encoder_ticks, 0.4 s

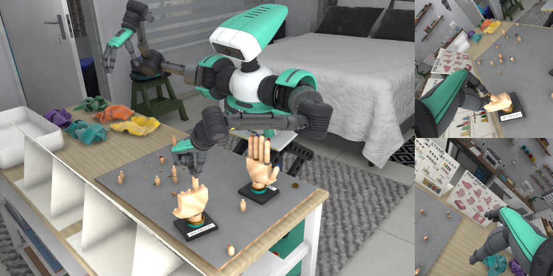R joints 119 63 -49 104 -96 113 -144, 461 -302 1192, 0 -1 -100, 100 0 0, 96, tips 15 -12 123, 21 106 124, 4 106 125, -13 107 122, -28 104 102. L joints 113 45 -85 62 130 -91 -72, 595 222 1002, 1 -7 -100, 8 99 -7, 0, tips 16 -37 124, 17 -55 126, 6 -44 67, -10 -42 60, -21 -40 54. Torso joints 160. Base. Camera 1127 875 1512, -60 -67 -44, -72 69 -6
3397,2763,1487,3226,961,3329,407,96,15,-12,123,21,106,124,4,106,125,-13,107,122,-28,104,102,3334,2558,1080,2752,3529,1014,1226,0,16,-37,124,17,-55,126,6,-44,67,-10,-42,60,-21,-40,54,160,0,0,2048

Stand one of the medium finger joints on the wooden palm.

3397,2762,1486,3225,960,3329,407,96,15,-12,123,21,106,124,4,106,125,-13,107,122,-28,104,102,3330,2557,1083,2752,3526,1014,1226,0,16,-43,122,18,-47,123,6,-44,66,-10,-42,59,-21,-40,54,160,0,0,2048
